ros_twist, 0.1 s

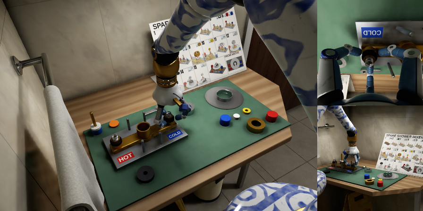R 557 34 51, 0 0 -100, 50 87 0, 43, tips 0 -30 132, 25 15 132, -25 15 132. Camera 76 300 566, 69 -34 -64, -48 -87 -6

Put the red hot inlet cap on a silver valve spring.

twist: {linear: {x: -0.010, y: -0.009, z: 0.086}, angular: {x: 0.00, y: 0.00, z: 0.00}}
gripper: {position: 0.044}
thumb: {thumb_x: 0.000, thumb_y: -0.011, thumb_z: 0.002}
index: {index_x: 0.000, index_y: 0.000, index_z: 0.000}
middle: {middle_x: 0.000, middle_y: 0.000, middle_z: 0.000}
